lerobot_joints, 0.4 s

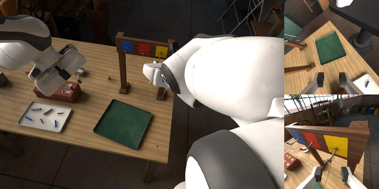R joints -37 -8 46 139 151 28 39, 618 -269 315, 89 33 -31, 29 -94 -19, 36. L joints 17 4 4 125 47 62 35, 518 77 284, -24 -60 -76, -70 65 -29, 30. Camera 69 -161 822, 60 -4 -80, -1 -100 4
{"right_j1.pos": -37.0, "right_j2.pos": -8.1, "right_j3.pos": 45.7, "right_j4.pos": 138.5, "right_j5.pos": 151.3, "right_j6.pos": 28.5, "right_j7.pos": 38.8, "right_grip.pos": 46, "left_j1.pos": 17.1, "left_j2.pos": 3.6, "left_j3.pos": 3.5, "left_j4.pos": 125.1, "left_j5.pos": 46.7, "left_j6.pos": 62.4, "left_j7.pos": 35.4, "left_grip.pos": 37}

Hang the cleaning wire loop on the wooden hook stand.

{"right_j1.pos": -36.4, "right_j2.pos": -10.3, "right_j3.pos": 44.9, "right_j4.pos": 140.1, "right_j5.pos": 150.1, "right_j6.pos": 29.1, "right_j7.pos": 41.1, "right_grip.pos": 46, "left_j1.pos": 17.1, "left_j2.pos": 3.5, "left_j3.pos": 3.5, "left_j4.pos": 125.1, "left_j5.pos": 46.7, "left_j6.pos": 62.4, "left_j7.pos": 35.4, "left_grip.pos": 37}
